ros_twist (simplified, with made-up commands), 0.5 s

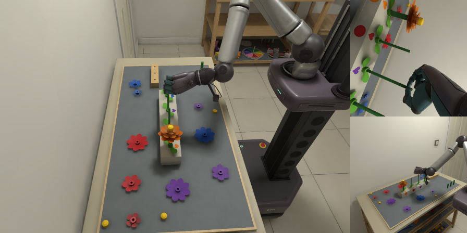R 620 43 208, 64 -65 -40, 71 70 0, 0, tips 18 35 107, 19 53 108, 6 44 67, -10 42 60, -21 40 54. Base. Camera 646 812 819, -6 -69 -72, -100 6 2

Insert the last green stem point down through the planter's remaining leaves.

twist: {linear: {x: 0.000, y: -0.002, z: -0.016}, angular: {x: 0.00, y: 0.00, z: 0.00}}
gripper: {position: 0.000}
thumb: {thumb_x: 0.000, thumb_y: 0.000, thumb_z: 0.000}
index: {index_x: 0.000, index_y: 0.000, index_z: 0.000}
middle: {middle_x: 0.000, middle_y: 0.000, middle_z: 0.000}
ring: {ring_x: 0.000, ring_y: 0.000, ring_z: 0.000}
little: {little_x: 0.000, little_y: 0.000, little_z: 0.000}
cmd_vel: {linear: {x: 0.000, y: 0.000}, angular: {z: 0.000}}
